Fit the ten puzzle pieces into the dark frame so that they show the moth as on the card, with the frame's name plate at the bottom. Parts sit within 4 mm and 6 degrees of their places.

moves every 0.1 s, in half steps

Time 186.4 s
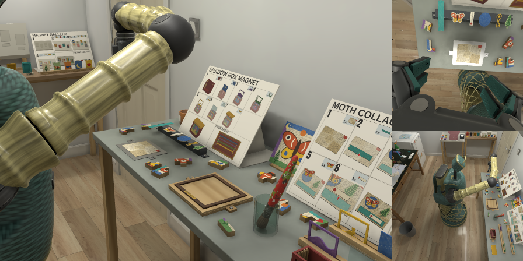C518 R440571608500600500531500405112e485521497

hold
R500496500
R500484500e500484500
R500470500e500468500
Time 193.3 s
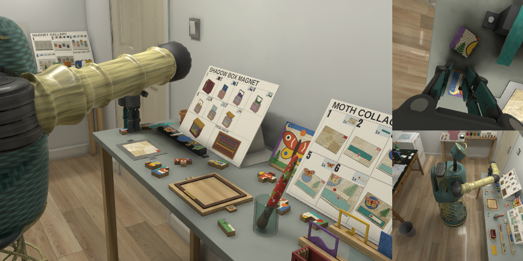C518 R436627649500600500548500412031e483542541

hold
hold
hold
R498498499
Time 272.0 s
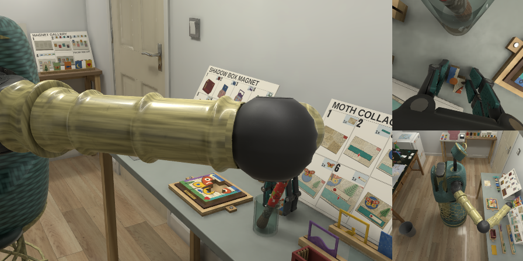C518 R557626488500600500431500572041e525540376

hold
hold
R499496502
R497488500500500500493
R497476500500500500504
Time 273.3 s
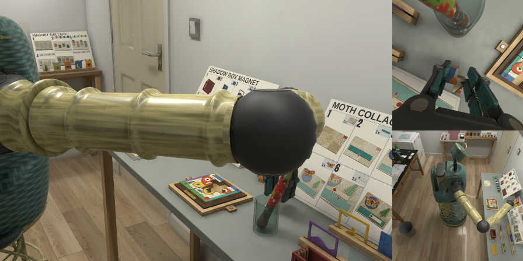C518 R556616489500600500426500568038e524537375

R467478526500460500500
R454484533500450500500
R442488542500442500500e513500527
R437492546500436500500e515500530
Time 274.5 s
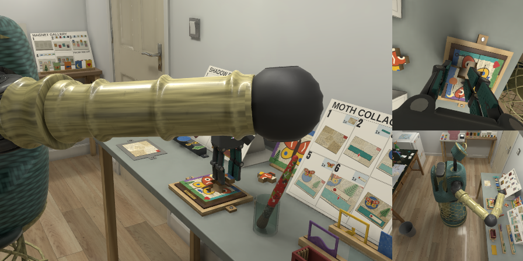C518 R523617513500600499412500452038e532533396

R491512506502484501500e503510507
hold
hold
hold
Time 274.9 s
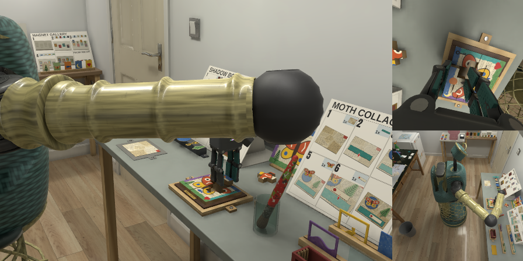C518 R522618513500600500415500448038e533535397

R500500500
R499502502
hold
R499504502
R500506500
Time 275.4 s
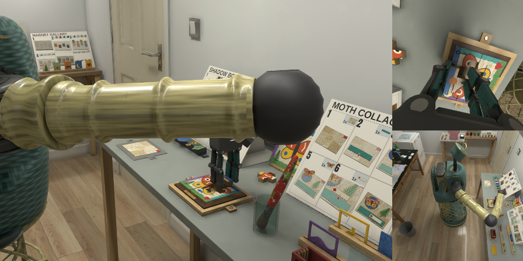C518 R522619513500600500415500448038e533535397

R500508500
R499506502
R497506500
R497506500
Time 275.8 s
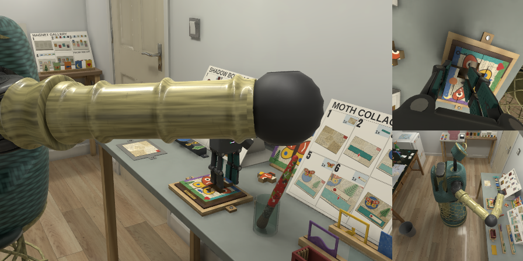C518 R522621513500600500415500448038e533535397

R499506502
R499504504
hold
R498502503
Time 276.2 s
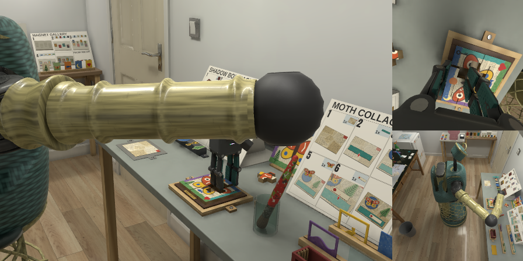C518 R522622514500600500415500448038e533536398

hold
hold
hold
R500500500500498500510
R500500500500498500505
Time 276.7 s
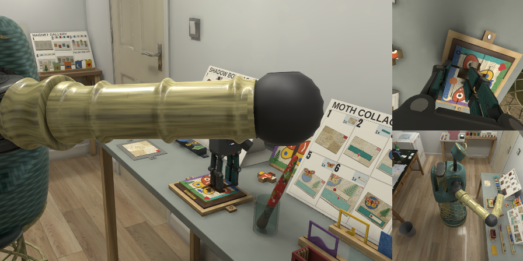C518 R522622514500600500415500447043e533536398

hold
hold
R497492500
R497478500
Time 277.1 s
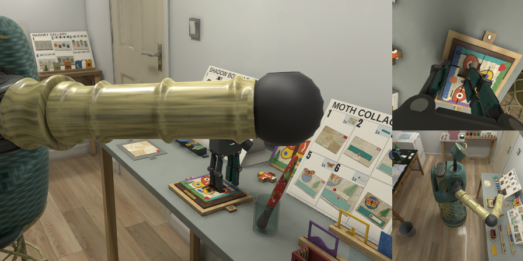C518 R522621514500600500415500447044e533535398

R509468509500500500540
R530468524500496500540
R552476540498492499540
R570486553498488499500e513496551
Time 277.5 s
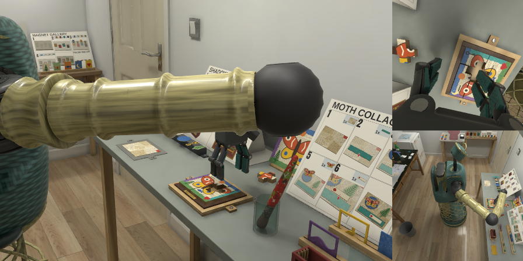C518 R526616517500600500416500445077e534532402

R579492562500488500500e514504559
R585498566501488498500
R582504564501488498500
R571510556501488498500
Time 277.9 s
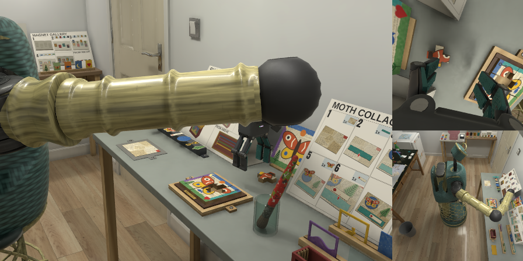C518 R543614530500600500421499438086e537533415

R556516545501490498500
R539520531501492498500
R523518516
hold
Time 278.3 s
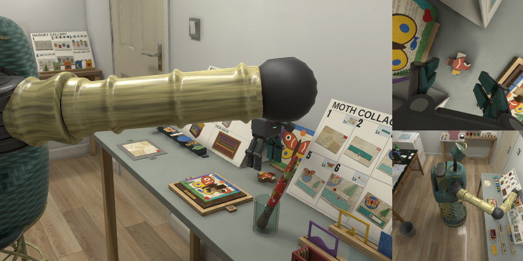C518 R555618539499600500426499433086e538535423

R502502501
hold
hold
R498516499501500498486
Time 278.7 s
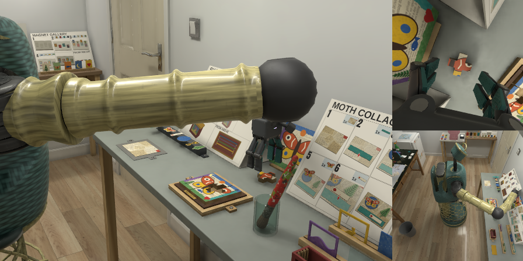C518 R555619539500600500426500433086e538535424

R500530497
R500532497500500500500e503522500
R500524500
R499518502
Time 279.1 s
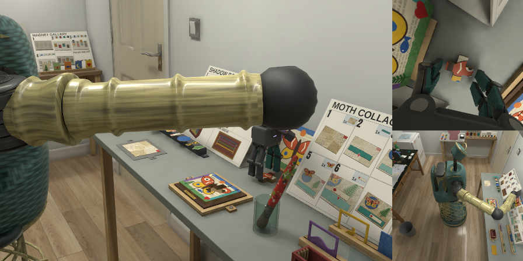C518 R555626539500600500426500433072e538538424

R499510502
hold
hold
R500500500500500500481
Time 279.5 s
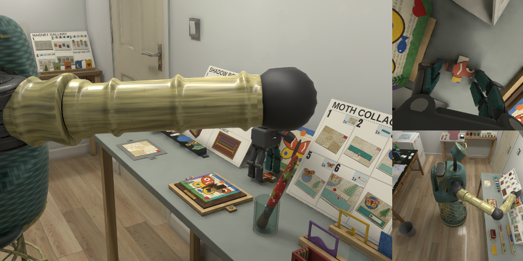C518 R555626539500600500426500433072e538539424

hold
hold
hold
R497496500
R497488500500500500494
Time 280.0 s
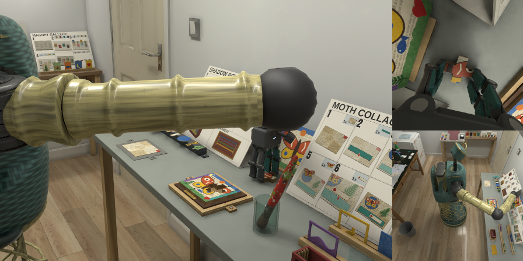C518 R555626539500600500426500433058e538539424

R500476500
R500462500
R499454502
R499468502
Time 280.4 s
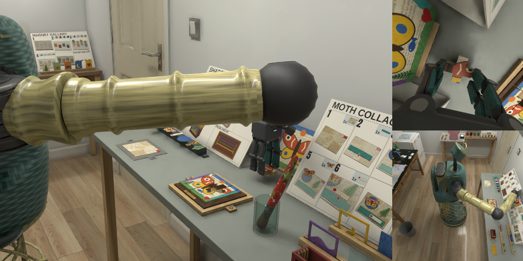C518 R555619539500600500426500433058e538535423

hold
hold
hold
R489488492500488500500
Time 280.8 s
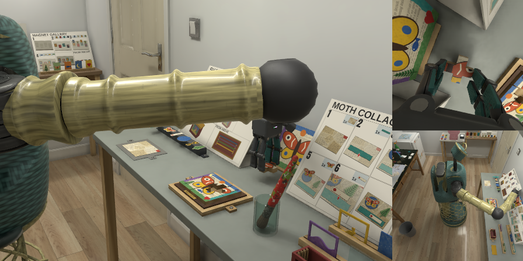C518 R555618539500600500426500433058e538535423

R476478483500472500500
R459476468500458500500
R444482458498448499500
R435488451500442500500
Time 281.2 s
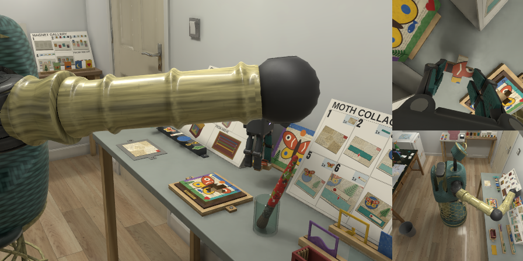C518 R547614532501600500448501415058e537533415

R426492445499436502500e489506443
R424498441499432502500
R426502442499432502500
R426504442499432502500
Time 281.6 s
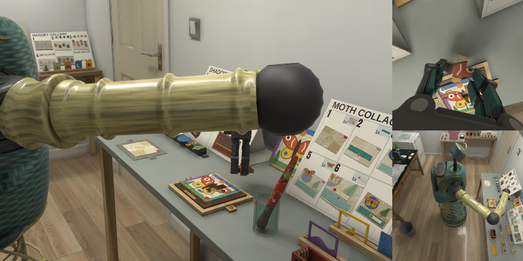C518 R532613520501600501495501400058e534533402

R425508444499434502500
R431512448499440502500
R441518455499446502500e489516460
R459524468499456502500e493518475
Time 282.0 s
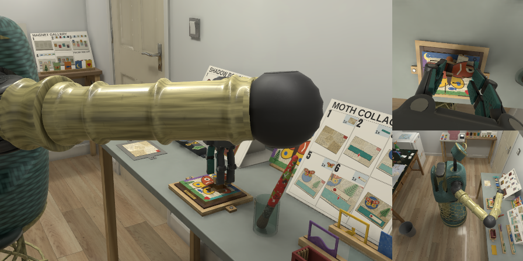C518 R517615509500600501539500408058e531535392

R474524481499470502500e497514490
R489514492499484502500
hold
hold
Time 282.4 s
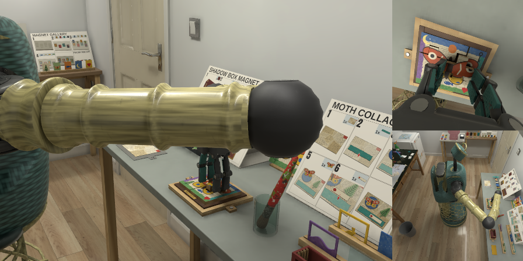C518 R514619506499600500552500415058e531537390

R499500502
hold
hold
R499500502497500500500
R498500503495500504500
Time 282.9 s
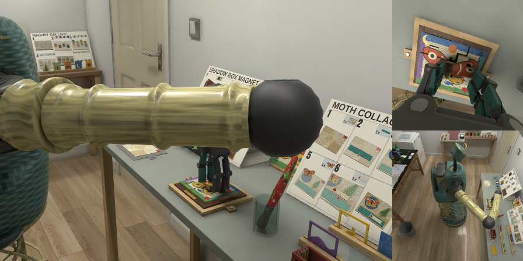C518 R514619507499600499552500415058e531537391

R497502505495500506500
R499504502
R500506500
R500506500
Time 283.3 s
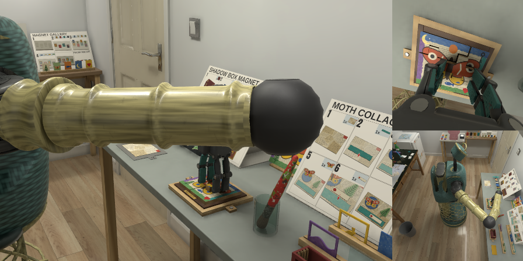C518 R514620507496600497552500415058e532537392

R499506502
R499506502
R500506500
R500506500
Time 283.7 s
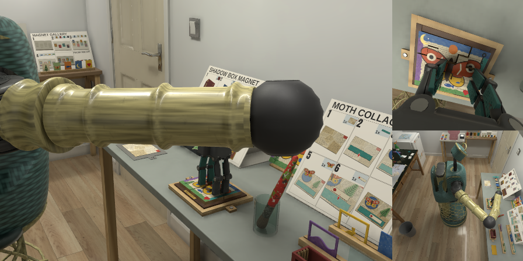C518 R514622507496600497552500415058e532538393

hold
hold
R499500502498500499510
R499500502498500499505
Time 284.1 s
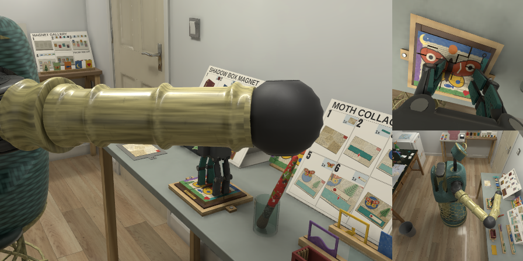C518 R514622507497600497552499415068e532538393

hold
hold
R500498500
R500486500
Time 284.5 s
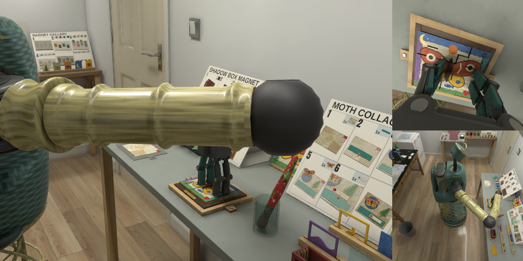C518 R514622507497600497552499415063e532537393

R500470500501500498540
R498452499505500496540
R498438499506500495540
R502422497503500495540e490476480
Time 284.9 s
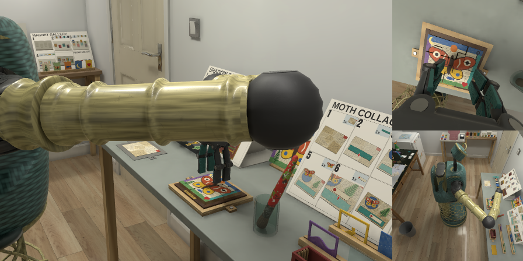C518 R514610507500600500552500415063e530534390

R505412496501500498540e489474487
R507412497500500500540e490472486
R505422496499500502535
R505438496
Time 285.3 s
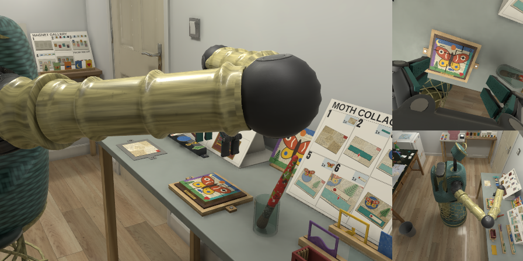C518 R515592506500600501552501415112e528528387

R503456500
R500478500498500499500
hold
hold
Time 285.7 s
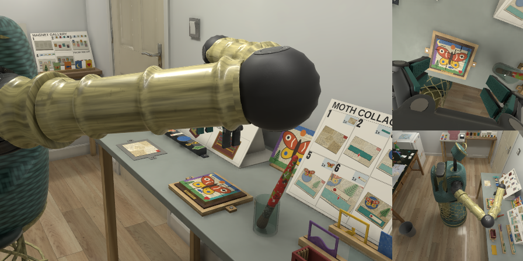C518 R515588505500600500552500415112e528525386

hold
hold
hold
hold
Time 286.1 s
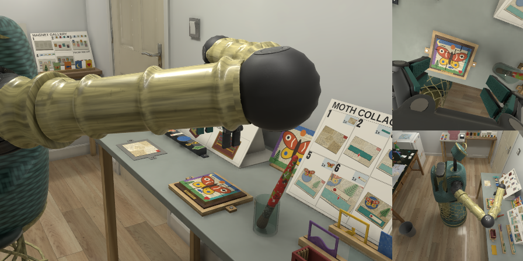C518 R515588505500600500552500415112e528525387

hold
hold
hold
hold
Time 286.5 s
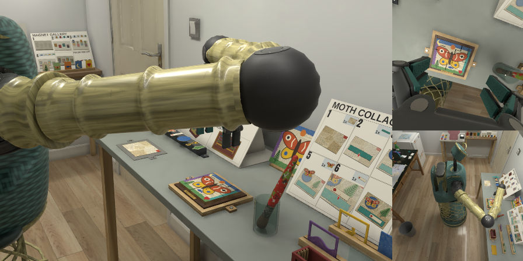C518 R516588505500600500552500415112e528525387

done
